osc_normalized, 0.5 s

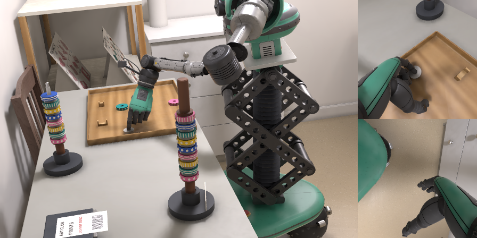R 7 -357 518, -69 16 -70, 60 -42 -69, 96, tips 15 -12 123, 21 106 124, 4 106 125, -13 107 122, -28 104 102. L 498 273 789, 35 -29 -89, -10 -96 27, 46, tips 15 -5 122, 15 -88 123, 6 -44 74, -10 -40 66, -21 -39 59. Base. Camera 243 1763 1460, 5 -91 -41, -100 -2 -7

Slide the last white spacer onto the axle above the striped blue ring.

[0.000, 0.000, 0.000, 0.000, 0.000, 0.000, -1.00, 0.000, 0.000, 0.000, 0.000, 0.000, 0.000, 0.000, 0.000, 0.000, 0.000, 0.000, 0.000, 0.000, 0.000, 0.000, 0.032, 0.156, 0.037, 0.287, 0.004, 0.117, 0.05, 0.000, 0.000, 0.000, 0.000, 0.000, 0.000, 0.000, 0.000, 0.000, 0.000, 0.000, 0.000, 0.000, 0.000, 0.000, 0.000, 0.000, 0.000]
